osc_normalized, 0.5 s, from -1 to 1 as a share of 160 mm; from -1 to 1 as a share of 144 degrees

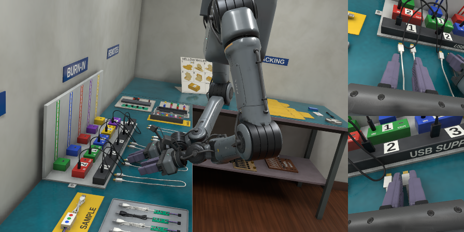R 304 -70 10, 87 -6 -50, -7 -100 0, 16. L 235 104 61, 85 -15 -50, -10 -99 12, 27. Base. Camera 148 1174 605, 1 -95 -30, -99 -5 14

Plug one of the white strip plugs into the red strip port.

[-0.019, -0.040, 0.096, 0.000, -0.001, 0.003, 1.00, 0.007, -0.133, -0.019, 0.011, -0.002, 0.000, 0.43, 0.000, 0.000, 0.000]
